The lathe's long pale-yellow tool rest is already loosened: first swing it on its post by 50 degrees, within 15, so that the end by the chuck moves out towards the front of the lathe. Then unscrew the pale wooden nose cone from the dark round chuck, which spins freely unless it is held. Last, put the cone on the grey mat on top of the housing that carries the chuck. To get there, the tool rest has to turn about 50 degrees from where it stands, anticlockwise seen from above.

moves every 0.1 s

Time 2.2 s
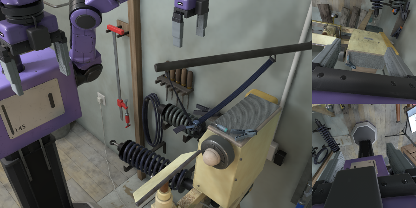C536 R444581383500600500430500428094e373568396 L526591457500600500570500571094e451572467

hold
R500497500e500497500 L500497500
R500490500e500490500 L500490500e500490500
R500481500e500481500 L500481500e500481500
R500475500e500475500 L499475500e500475500
R499474500e500474500 L499474500e499474499
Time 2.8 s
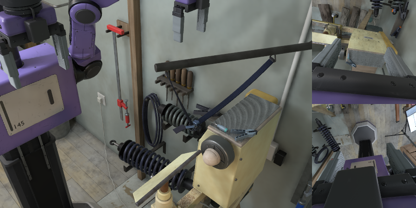C536 R444576382500600500430500428094e373563396 L526586457500600500570500571094e451567467

R499480500e500479500 L499480500e499480499
L500489500
R500496500
hold
hold
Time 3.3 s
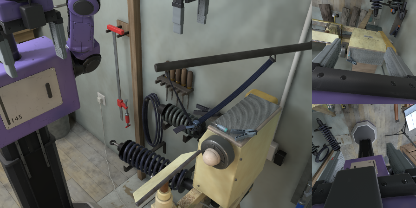C536 R444571382500600500430500428094e373558396 L526581457500600500570500571094e451562467

hold
hold
hold
Le499494511
Le499490521
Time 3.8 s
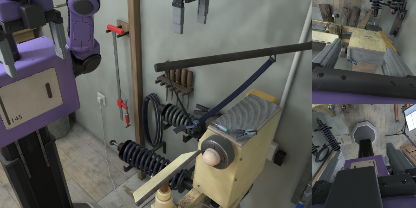C536 R444571382500600500430500428094e373558396 L526581457500600500570500571094e451561467

Le500488529
Le502489531
Le504490532
R501500500501500500500 L500500500500500500472e505492530
R503503501503500499500 L500501498500502499500e503495520
